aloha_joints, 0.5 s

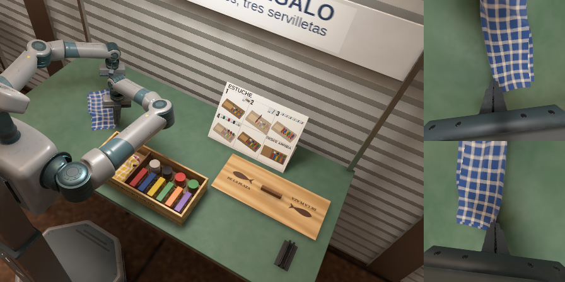R joints 89 10 -101 88 96 -75 31, 581 56 23, -9 10 -99, 70 -70 -13, 2. L joints 93 21 -111 58 101 -82 -99, 747 223 24, -10 10 -99, -70 70 14, 1. Torso joints 693. Base. Camera -308 -882 1390, 59 26 -77, 49 -87 8
[1.617, 0.360, -1.930, 1.020, 1.767, -1.435, -1.723, 0.01, 1.554, 0.182, -1.755, 1.535, 1.671, -1.309, 0.542, 0.02, 0.693, 0.000, 0.000, 0.000]

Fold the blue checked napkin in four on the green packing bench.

[1.610, 0.346, -1.928, 0.997, 1.765, -1.435, -1.732, 0.02, 1.551, 0.187, -1.756, 1.527, 1.670, -1.311, 0.529, 0.02, 0.693, 0.000, 0.000, 0.000]
